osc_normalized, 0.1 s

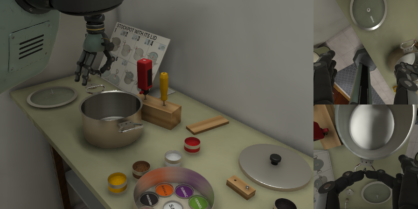R 525 32 186, 0 0 -100, -90 43 0, 2, tips 0 -13 129, 23 78 145, 0 7 131, -23 77 146. L 441 249 293, 0 1 -100, 41 -91 -1, 126, tips 0 76 145, 23 -74 147, 0 -74 147, -23 -74 147. Base. Camera -328 -488 588, 83 30 -47, 34 -94 0

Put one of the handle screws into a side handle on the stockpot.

[0.012, 0.036, -0.088, 0.000, 0.000, -0.024, 1.00, 0.000, 0.000, 0.000, 0.000, 0.000, 0.000, 0.000, 0.000, 0.000, 0.000, 0.000, 0.000, 0.000, -0.002, 0.000, 0.000, 0.000, 0.000, -1.00, 0.000, 0.000, 0.000, 0.000, 0.000, 0.000, 0.000, 0.000, 0.000, 0.000, 0.000, 0.000, 0.000, 0.000, 0.000]
